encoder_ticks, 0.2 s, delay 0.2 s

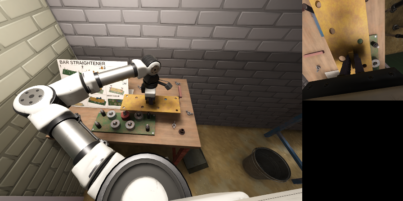R joints -53 99 86 122 81 89 32, 645 -62 153, 0 0 -100, -98 20 0, 12. Torso joints 640. Base. Camera 248 -10 628, 64 -9 -76, -13 -99 0
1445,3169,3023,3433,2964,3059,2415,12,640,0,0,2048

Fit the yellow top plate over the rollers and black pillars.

1339,3143,3041,3378,2992,3066,2574,0,641,0,0,2048
